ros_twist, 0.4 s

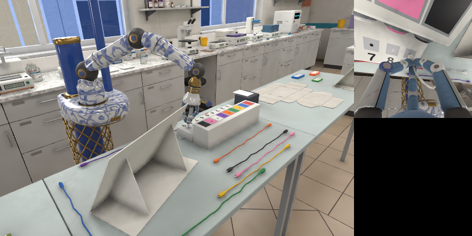R 523 287 89, -8 -19 -98, -15 -97 20, 3, tips 0 -10 145, 8 5 146, -8 4 147. Base. Camera 1285 -426 593, -69 58 -42, 66 75 -4

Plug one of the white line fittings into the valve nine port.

twist: {linear: {x: 0.001, y: -0.001, z: -0.001}, angular: {x: 0.00, y: -0.03, z: 0.01}}
gripper: {position: 0.000}
thumb: {thumb_x: 0.000, thumb_y: -0.006, thumb_z: 0.007}
index: {index_x: -0.007, index_y: -0.004, index_z: -0.001}
middle: {middle_x: 0.007, middle_y: 0.002, middle_z: -0.005}
cmd_vel: {linear: {x: 0.000, y: 0.000}, angular: {z: 0.000}}
